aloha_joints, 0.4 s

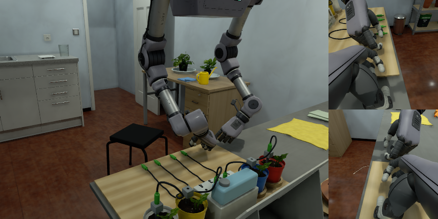R joints -33 -6 77 -147 69 94, 13 -21 34, -52 1 -86, 22 97 -13, 19, tips 15 23 109, 23 70 109, 5 43 74, -11 40 66, -27 38 59. L joints -33 5 78 -136 70 92, 14 112 34, -51 0 -86, -23 96 13, 19, tips 15 -23 108, 23 -70 109, 5 -43 74, -11 -40 66, -27 -38 59. Torso joints 654. Base. Camera 724 -718 541, -77 55 -32, 57 82 1
[-0.576, 0.094, 1.353, -2.372, 1.222, 1.608, 0.19, 0.015, -0.023, 0.108, 0.023, -0.070, 0.109, 0.005, -0.043, 0.074, -0.011, -0.040, 0.066, -0.027, -0.038, 0.059, -0.569, -0.102, 1.343, -2.572, 1.199, 1.642, 0.20, 0.015, 0.023, 0.109, 0.023, 0.070, 0.109, 0.005, 0.043, 0.074, -0.011, 0.040, 0.066, -0.027, 0.038, 0.059, 0.654, 0.000, 0.000, 0.000]

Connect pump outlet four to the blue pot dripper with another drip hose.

[-0.575, 0.095, 1.354, -2.372, 1.223, 1.609, 0.19, 0.015, -0.023, 0.108, 0.023, -0.069, 0.109, 0.005, -0.043, 0.074, -0.011, -0.040, 0.066, -0.027, -0.038, 0.059, -0.567, -0.104, 1.344, -2.581, 1.202, 1.649, 0.20, 0.015, 0.022, 0.108, 0.023, 0.069, 0.109, 0.005, 0.043, 0.073, -0.012, 0.040, 0.065, -0.027, 0.038, 0.059, 0.654, 0.000, -0.069, 0.000]
